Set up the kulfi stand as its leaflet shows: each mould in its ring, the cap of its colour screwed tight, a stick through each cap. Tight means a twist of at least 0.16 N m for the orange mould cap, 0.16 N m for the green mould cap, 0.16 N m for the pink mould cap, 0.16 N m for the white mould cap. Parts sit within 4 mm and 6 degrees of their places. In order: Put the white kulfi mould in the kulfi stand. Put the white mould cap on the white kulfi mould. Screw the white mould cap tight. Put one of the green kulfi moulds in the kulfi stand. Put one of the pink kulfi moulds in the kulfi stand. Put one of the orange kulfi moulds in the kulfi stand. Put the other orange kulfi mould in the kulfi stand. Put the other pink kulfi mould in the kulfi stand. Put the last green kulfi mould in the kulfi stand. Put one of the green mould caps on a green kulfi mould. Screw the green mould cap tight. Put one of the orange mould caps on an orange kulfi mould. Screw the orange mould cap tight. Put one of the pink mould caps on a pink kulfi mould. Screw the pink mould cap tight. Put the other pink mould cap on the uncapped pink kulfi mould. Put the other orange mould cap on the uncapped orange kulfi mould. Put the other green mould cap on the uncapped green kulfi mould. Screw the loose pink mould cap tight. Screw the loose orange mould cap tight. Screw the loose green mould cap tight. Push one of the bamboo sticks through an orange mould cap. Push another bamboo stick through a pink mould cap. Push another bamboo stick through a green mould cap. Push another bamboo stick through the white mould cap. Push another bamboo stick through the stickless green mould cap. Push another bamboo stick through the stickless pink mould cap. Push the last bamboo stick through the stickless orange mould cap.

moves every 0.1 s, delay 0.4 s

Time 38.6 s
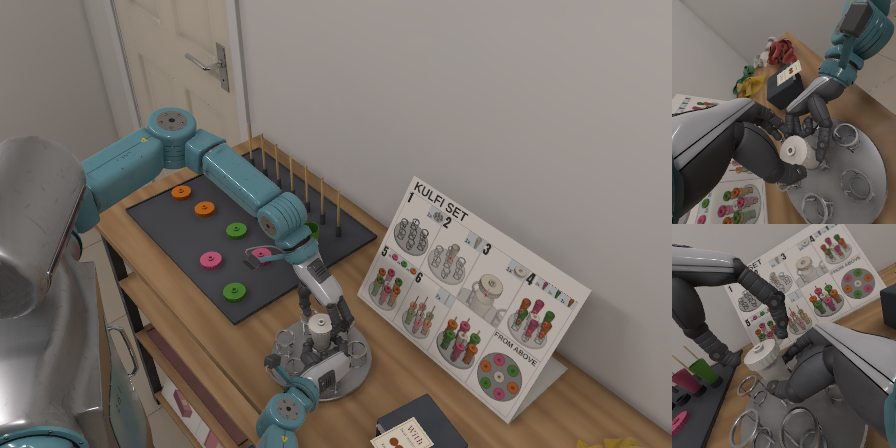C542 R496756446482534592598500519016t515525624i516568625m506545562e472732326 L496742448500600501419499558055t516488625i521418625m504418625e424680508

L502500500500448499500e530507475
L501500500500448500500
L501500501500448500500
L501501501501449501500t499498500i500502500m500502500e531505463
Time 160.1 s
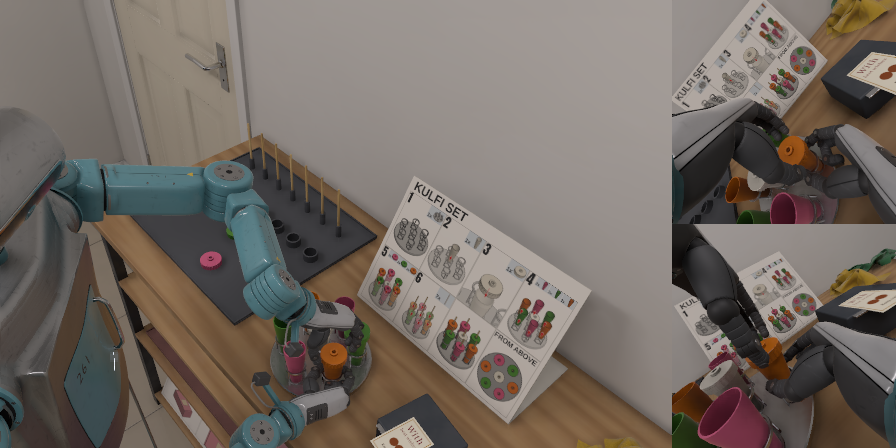C542 R501757429512534593599500488016t517526624i516568625m507545563e440732324 L502743430500600499415500447055t515488624i521419625m504419625e451695487

L499502500500504500500t500499500i500501500m500501500
L499501499500516501500t501491499i500505499m500503499
L500501500500530501500t501485497i499509498m500506498
L500501500500544500500t501482497i499512498m500506499
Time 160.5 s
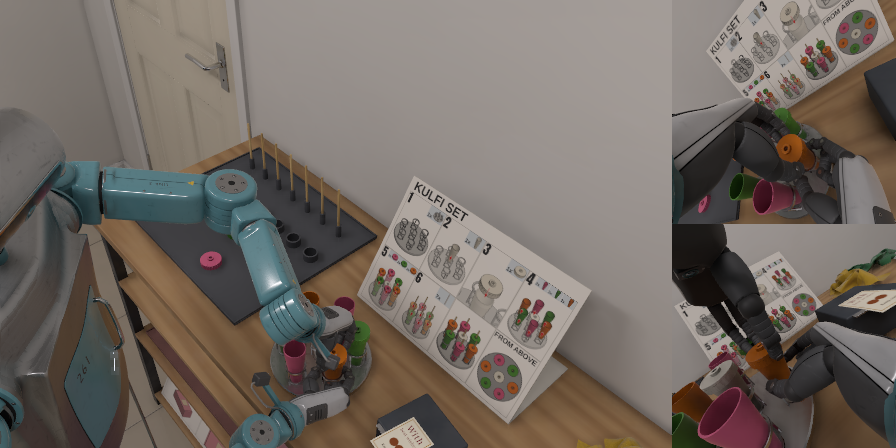C542 R501757429512534593599500488016t517526624i516568625m507545563e440732323 L502744430501600500444500417046t515484624i521423625m504423625e454691474

L499501500500553500500t501482496i499513498m500507499
L499501500500556500500
L499501500499557500500
L499501501499557501500t500482497e482492539
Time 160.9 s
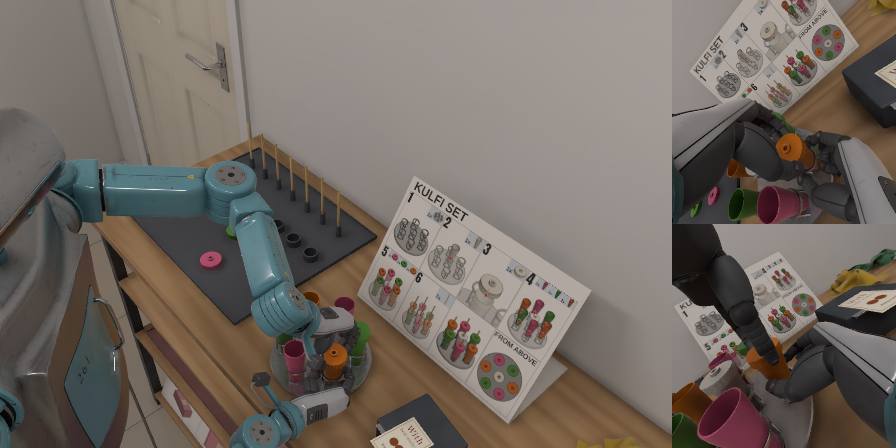C542 R501757429512534593599500487016t517526624i516568625m507545563e440732323 L502745430500600500421500438043t516482624i521424625m504424625e454690479

L499501501500554501500
L500501501499547500500
L500501501499542500500
L500501501499539500500
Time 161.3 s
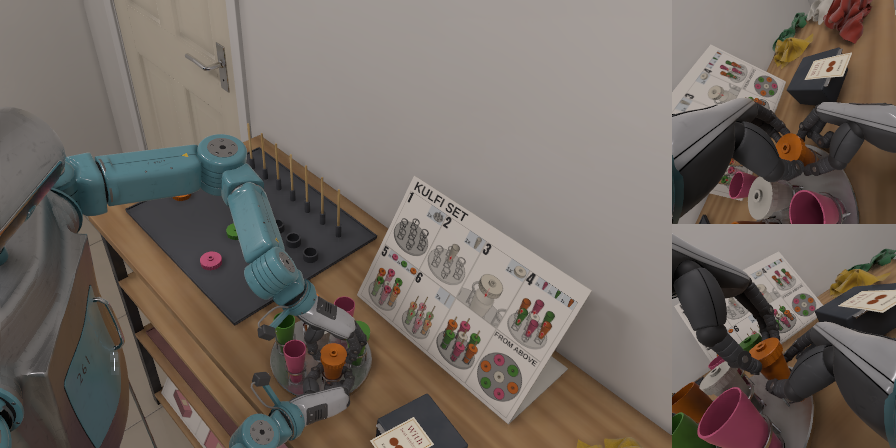C542 R501757429512534593599500487016t517526624i516568625m507545563e440732323 L501745430500600500401500515042t516481624i521425625m503424625e448688498

L501501501499538500500
L501501501500539500500
L501501500500543500500e509522478
L500501500500549500500t498482496i500512498
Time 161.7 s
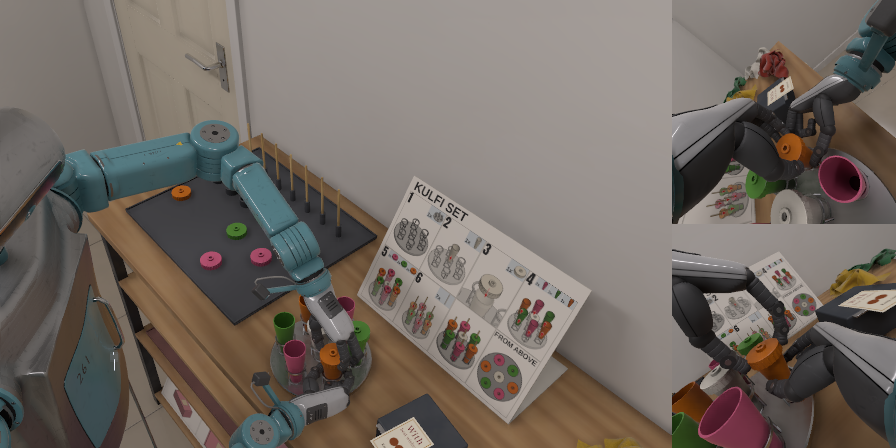C542 R501757429512534593599500487016t516525624i516568625m507545563e439732324 L501745430500600501433499574042t516482624i521425625m503424625e444686506

Rt500524493 L499502500499548500500
L500501500500540500500t494482496m501506499
L499501500500527500500
Lt492483496
